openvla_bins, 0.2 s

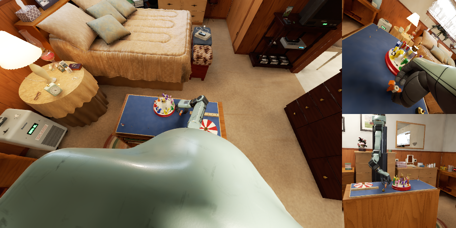R 95 -23 1049, -7 46 89, -90 -42 15, 32, tips 19 31 149, 31 81 150, 8 82 150, -13 49 79. Base. Head 21 62. Camera 1726, 0 -48 -88

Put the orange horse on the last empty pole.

128 131 133 128 128 128 70 128 128 128 128 128 128 128 128 128 128 128 128 128 128 128 128 128
